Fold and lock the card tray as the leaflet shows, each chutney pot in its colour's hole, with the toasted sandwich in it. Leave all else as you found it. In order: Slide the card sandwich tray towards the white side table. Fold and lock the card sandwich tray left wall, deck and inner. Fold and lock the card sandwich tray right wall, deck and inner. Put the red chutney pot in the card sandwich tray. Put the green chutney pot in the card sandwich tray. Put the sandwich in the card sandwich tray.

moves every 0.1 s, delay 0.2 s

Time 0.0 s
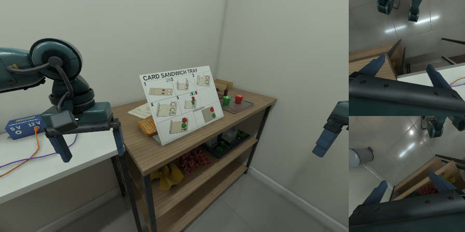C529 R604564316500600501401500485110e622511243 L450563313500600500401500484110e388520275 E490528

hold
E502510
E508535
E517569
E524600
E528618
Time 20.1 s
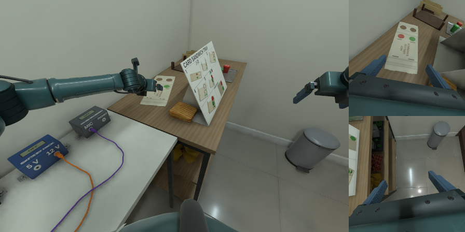C540 R616566341524585547594493466110e628520244 L469585405514556582599500484106e407543311 E506540

L504529519
L502516510
hold
hold
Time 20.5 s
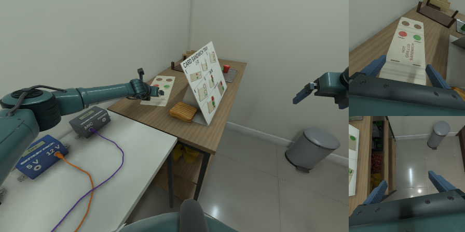C540 R616566341524585547594493466110e628521244 L469600418513556582599500484106e419551315 E506540

hold
L502505506
L503511512
L503518514
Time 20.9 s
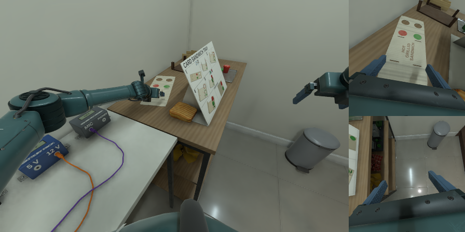C540 R616566341523585547594493466110e628521244 L470601419513556582599500484106e420552315 E506540

L502521512
L501518507501499500500
L501512504
L500507502
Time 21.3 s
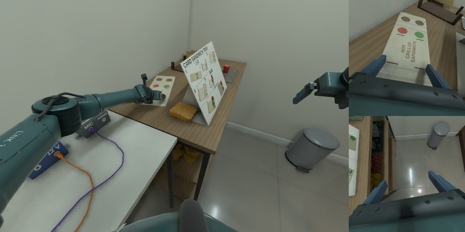C540 R616566341523585547594493466110e628521244 L471608424513556582599500484106e428556316 E506540

L500507501
hold
hold
hold
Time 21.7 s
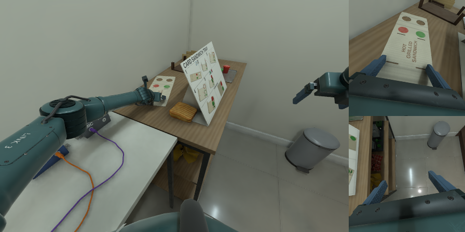C540 R616566341523585547594493466110e628521244 L471610425512555583599501485106e431559317 E506540

L500505499
L501504499498501499500
L503503495498503499500
L504503490498506499500
L503504483498507499500
L501504476497507499500
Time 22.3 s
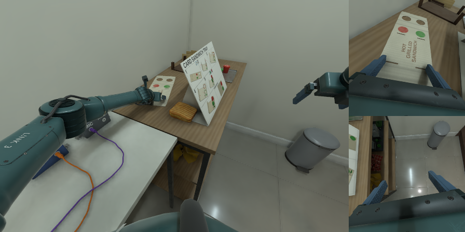C540 R616566341523585547594493466110e627521244 L471610424513555582599501484106e430558316 E506540

L498504469496505500500
L493504465495501500500e467492491
L492504464493498501500
L491504464491496501500
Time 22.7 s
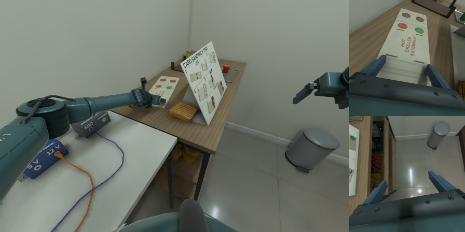C540 R616566341523585547594493466110e627521244 L472610417519557580597501476106e419557314 E506540

L491504464491495501500
L491504463491493501500
L493502463491490501500
L495502462490488500500e491493496
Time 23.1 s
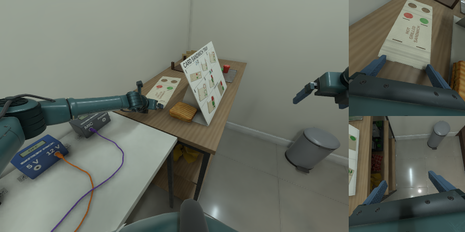C540 R616566341523585547594493466110e627521244 L468610403516563576598500479106e408553310 E506540

L498502463491487500500e495494498
L500502462491486500500e499496500
L504502463492484500500e505499503
L507502464491482499500e511500506
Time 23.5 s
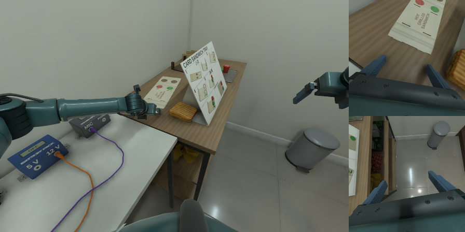C540 R616566341523585547594493466110e628521244 L466611388505572569600500493106e404551309 E506540

L511502467491482498500e515500508
L513502470491483498500
L509502481494488498500
L504502492
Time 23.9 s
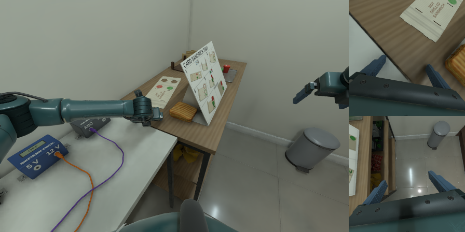C540 R616566341523585547594493466110e628520244 L468611372489579560598500518106e407551310 E506540

hold
hold
L504491510499501499461
L507481523500503499500
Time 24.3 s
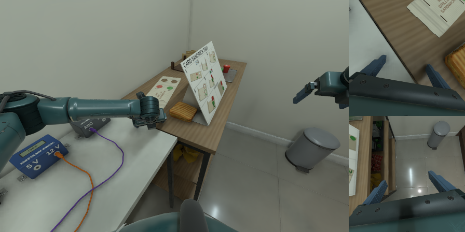C540 R616566341523585547594493466110e628520244 L470611368484582555596500528106e411551312 E506540

L505478543505509499500
L501486556508517500500
L497490564509522500500
L496492565510523500500
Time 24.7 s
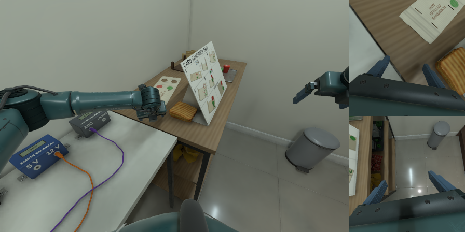C540 R616566341523585547594493466110e627520244 L472605377488581557598499522084e413549313 E506540

L496493563510522500500e509501503
L497493558510521500500
L498492548509518500500
L497495537507513500500
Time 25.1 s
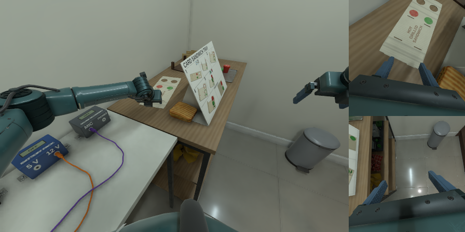C540 R616566341524585547594493466110e628520244 L471603403507574567600498491067e415550314 E506540

L498497521505507500500
L499499508
hold
hold
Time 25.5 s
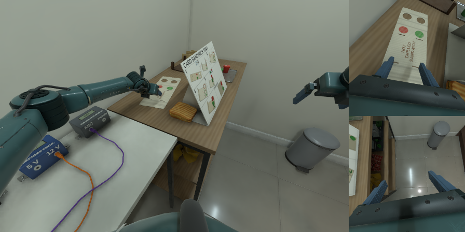C540 R616566341523585547594493466110e628521244 L471600418521567571596500472067e422552315 E506540

L501512506500501500500
L502524510
L502526510
L501519507
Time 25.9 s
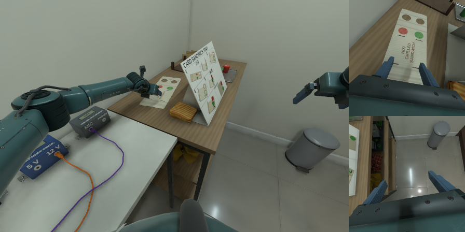C540 R616566341523585547594493466110e628521244 L471602419521567571596500471067e423553316 E506540

L501513503
L501510501
L500508500
L499509499
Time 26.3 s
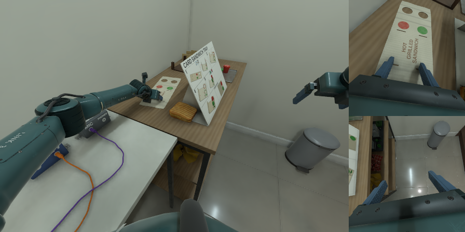C540 R616566341523585547594493466110e628521244 L472610422522567571596500471067e430558316 E506540

L499509497
L498509495
L497509494
L495509493
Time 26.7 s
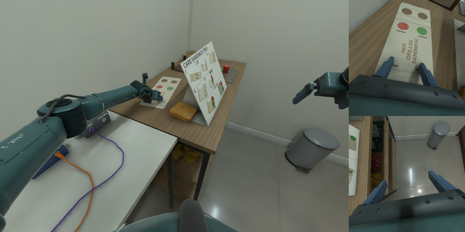C540 R616566341523585547594493466110e627521244 L472610423522565572596500471067e430558316 E506540

L493508490
L490508485497499500500
L487508480
L485508476496498500500
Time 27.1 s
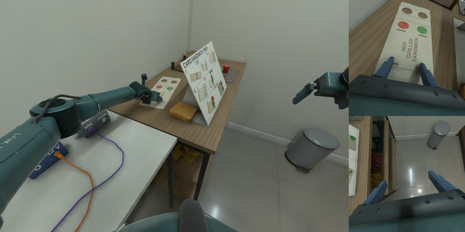C540 R616566341523585547594493466110e627521244 L471611420522565573595500470067e426558316 E506540

L484507471495497501500
L484507469495496501500
L489507477e479496491
hold
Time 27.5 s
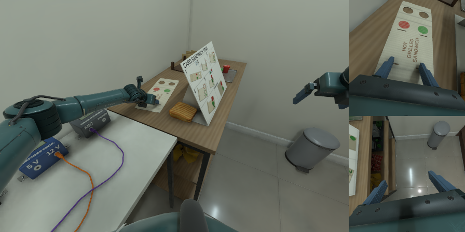C540 R616566341523585547594493466110e627521244 L466611412521567571596501472067e414556313 E506540

L498507497
hold
L498507496
L495507485496497500500
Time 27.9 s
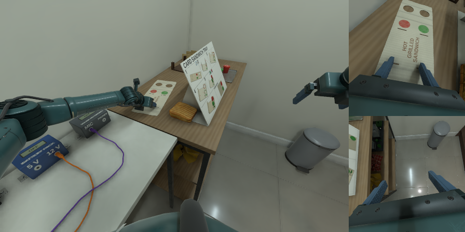C540 R616566341523585547594493466110e627521244 L463611407519568571596501474067e409555311 E506540

L491507472495495500500
L490507464494493500500
L492507463494492500500
L496507462494490500500e486496492
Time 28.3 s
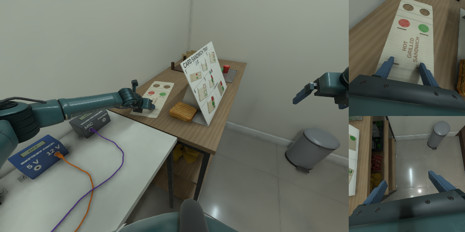C540 R616566341523585547594493466110e627521244 L462611400516570570597500478067e405555309 E506540

L499507461493489500500e491497495
L502507462493488500500
L505507462493487499500
L509506463494486499500
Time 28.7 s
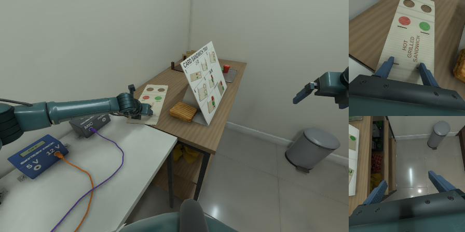C540 R616566341523585547594493466110e627520244 L460611386506574567600501490067e399553306 E506540

L512507463494485499500
L515508465494484499500
L518507467494483499500
L521507468494482499500e525505513
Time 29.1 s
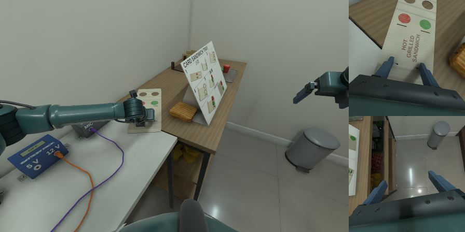C540 R616566341523585547594493466110e628520244 L464611373494577563600500510067e400554306 E506540

L524506470494481497500
L526506472494481497500
L528507475494480497500
L529507478495480497500
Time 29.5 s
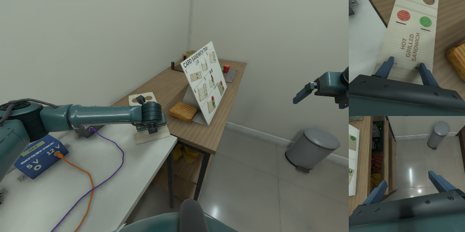C540 R616566341524585547594493466110e628520244 L472611361480581556594500534067e410556311 E506540

L530507480496481497500
L531507483496481496500e539501508
L532507486496481495500e540491508
L533507488496480496500e541490506
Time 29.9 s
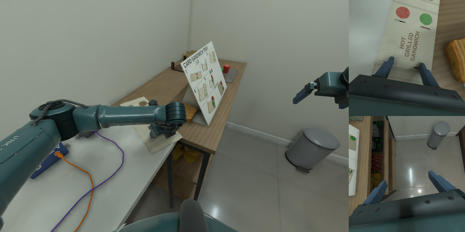C540 R616566341524585547594493466110e628520244 L484611353467583545581501558067e426560315 E506540

L499501501500500500500
hold
hold
hold
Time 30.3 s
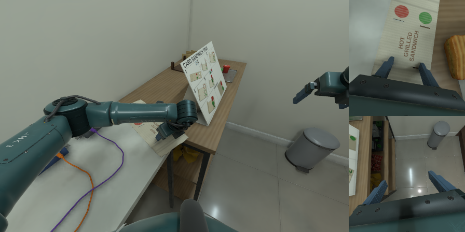C540 R616566341524585547594493466110e628520244 L488611351465585540576501565067e434558317 E506540

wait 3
L500503501501500499500
L501503500501499499500
L504503500500498499500
L506504500499497499500e508499501
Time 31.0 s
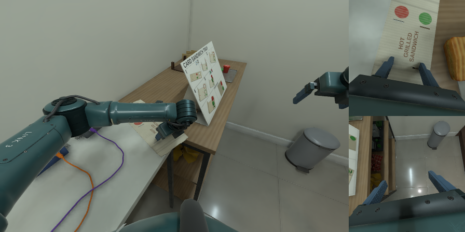C540 R616566341523585547594493466110e627520244 L488611351465585540576500565067e434558317 E506540

L507503500500497499500e509495502
L499501500500501500500e499501500
Le496504499
hold
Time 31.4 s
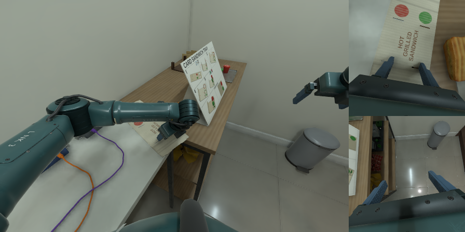C540 R616566341524585547594493466110e628521244 L489611351464585539574500568067e436557317 E506540

hold
L500501501
hold
L500502501
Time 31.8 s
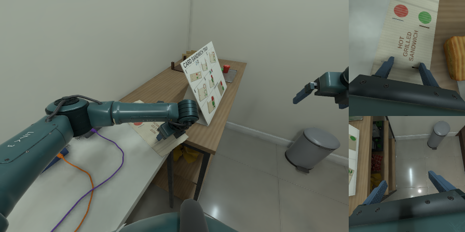C540 R616566341523585547594493466110e628520244 L489611351465585539575501567067e435558317 E506540

L499502500501500499500
L498502499
L500502499500499499500
L503502500500498499500
L506502500500497499500
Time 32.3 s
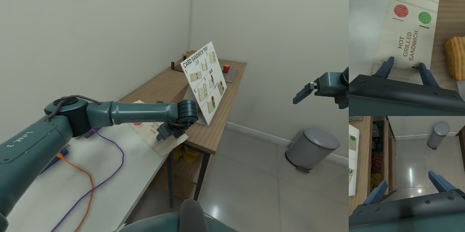C540 R616566341523585547594493466110e627521244 L488611351465585540575500567066e434558317 E506540

L507502500500497499500e507498501
L507502500500497499500e509494502
L507502500
L507502500500498499500
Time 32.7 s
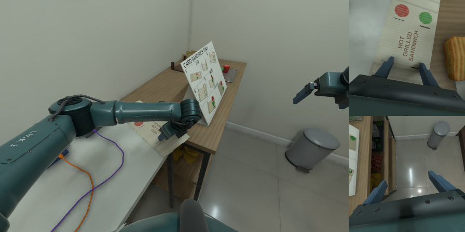C540 R616566341523585547594493466110e628520244 L490611351464585538572500570067e437557317 E506540

L507502501500497499500
L507502501500497499500
L507502500500497499500
L507502500500497499500
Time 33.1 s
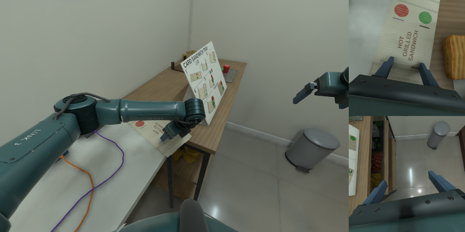C540 R616566341523585547594493466110e628520244 L492611351463585537570500572067e440556317 E506540

L507502500500497499500e507499500
L506502500500497499500e509496501
L507502500500497499500e507497500
L506502500500497499500e507499500
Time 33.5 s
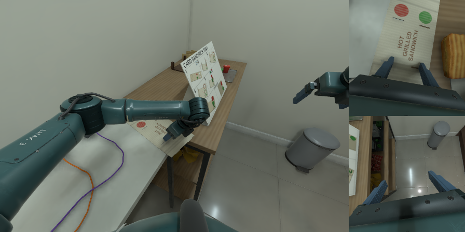C540 R616566341524585547594493466110e628521244 L495611351461585535566500575067e444556317 E506540

L507502500500497499500e508497500
L507502501500497499500e508497500
L507502501500497499500e509497500
L506502501500497499500e508498500
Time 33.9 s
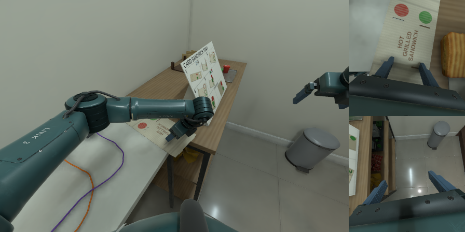C540 R616566341524585547594493466110e628521244 L498611351460586533563500578067e447555318 E506540

L506502500500497499500
L506502500500497499500
L507502500500497499500
hold
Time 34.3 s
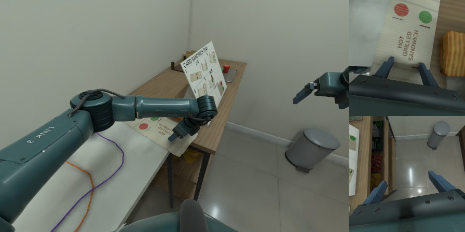C540 R616566341523585547594493466110e628521244 L499611352459586531560500580067e450554317 E506540

hold
hold
L501502501
L503502501500498499500
L505502501500497499500
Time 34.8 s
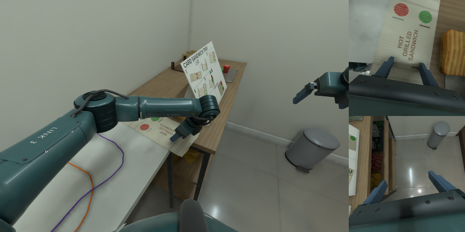C540 R616566341523585547594493466110e628520244 L501611351458586530558500582067e453554317 E506540

L506502500500497499500
L506502500500497499500
L507502501500497499500
L507502501500497499500
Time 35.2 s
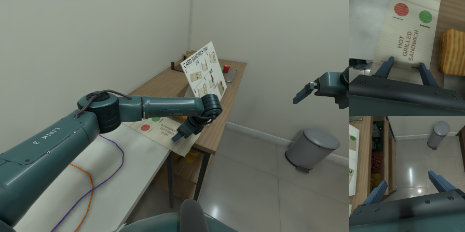C540 R616566341524585547594493466110e628521244 L503611352458586528555500584067e455554317 E506540

L507502500500496500500
L507502500501496500500
L507502501501497499500
L506502501500497499500
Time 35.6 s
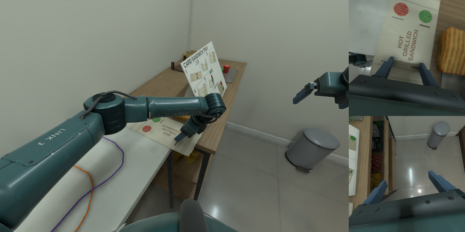C540 R616566341524585547594493466110e628520244 L505611352456586526551500586067e458554316 E506540

L506502501500497499500
L507502501500497499500
L507502501500496499500
L507502500500496499500
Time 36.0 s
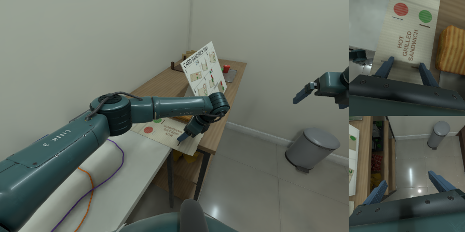C540 R616566341523585547594493466110e628520244 L508611352455586524547500589067e462554315 E506540

L506502501500497499500
L506502501500497499500
L506502501501496499500
L507502501500496499500
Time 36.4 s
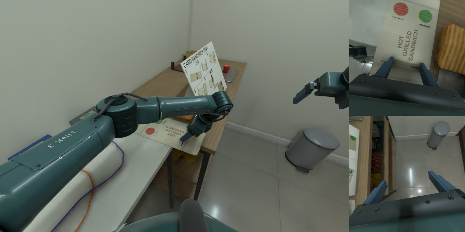C540 R616566341524585547594493466110e628521244 L510611352454587521542500591067e466555314 E506540

L507502500500497499500
hold
L502502500
hold
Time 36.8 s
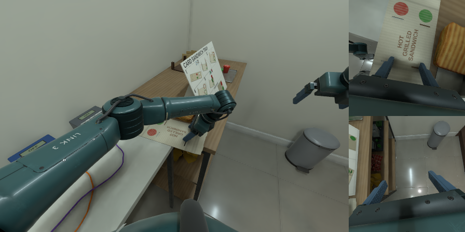C540 R616566341524585547594493466110e628521244 L512611352454587519538500593067e470555312 E506540

hold
L501494501
L501487501501502500500
L500484504503511502500
L499487505505522503460
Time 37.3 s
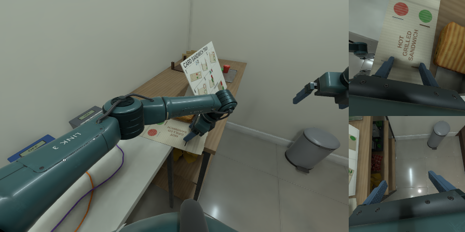C540 R616566341523585547594493466110e628520244 L513610352454587519538500593067e470554312 E506540

L500490507506530505460
L501493507507533506460
L503494508507534506460
L503496508507535506460
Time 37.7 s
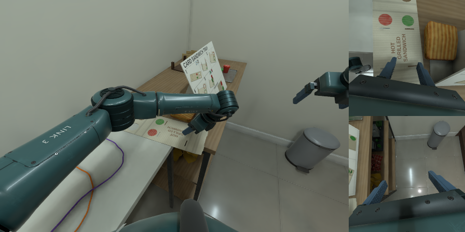C540 R616566341523585547594493466110e628520244 L513605354459582539566497575050e464550315 E506540

L503497508507535506464
L503499507507534505500
L505500508508534502500
L506502509509535500500
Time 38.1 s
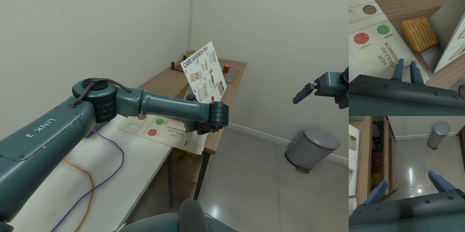C540 R616566341523585547594493466110e628521244 L514603357476575561592498539018e455546317 E506540

L505503510509535498500
L505505510509534498500
L505505509509533498500e464498498
Re500501501 L505506507508531498500e468499496
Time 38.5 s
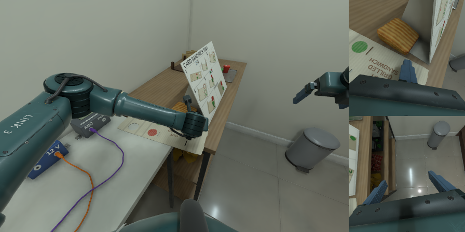C540 R616566341523585547594493466110e628521244 L516604361510566574599497490000e441543319 E506540

L504504506507526498500
L502503504505520499500
L501502502503511499500
hold
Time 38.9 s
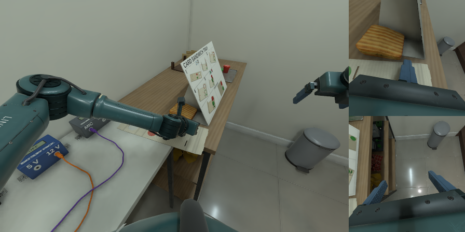C540 R616566341523585547594493466110e628521244 L519606364546557569584499445000e428543317 E506540

hold
L500500501500500500500
hold
L500500500
L501500500
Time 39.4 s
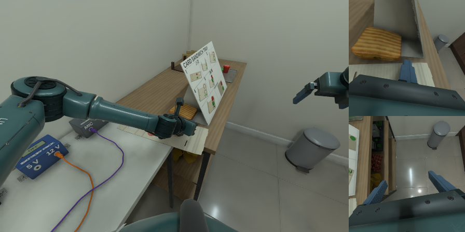C540 R616566341523585547594493466110e628521244 L519606364550555567580500440000e425544317 E506540

L502500503
L504501507
L507502511
L509503513
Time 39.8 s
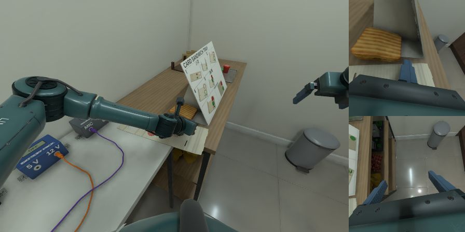C540 R616566341523585547594493466110e628521244 L519607365550555567580500440000e425544317 E506540

L510503514e515500503
L510502514e513498502
L510502514e514501502
L509502514e514502502
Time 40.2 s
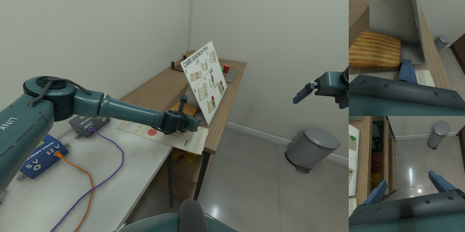C540 R616565341523585547594493466110e628520244 L523607371550555567580500440000e430544318 E506540

L507503514500500499500e510503501
L504501515e509501501
L496501513
L489502510
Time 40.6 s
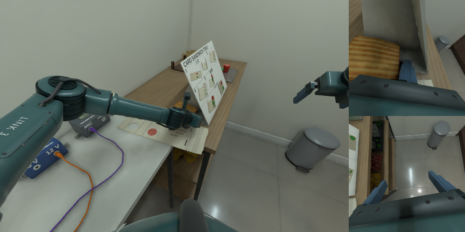C540 R616565341523585547594493466110e628521244 L526608376551555566580500440000e435545318 E506540

L485501509
L484500508
L484500508
L485500509
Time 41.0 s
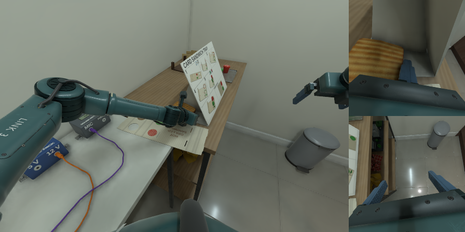C540 R616566341523585547594493466110e628521244 L522609381551555567580499440000e434546318 E506540

L485500510e489504498
L486500510e490504498
L486500511e491502498
L486500511e493503499
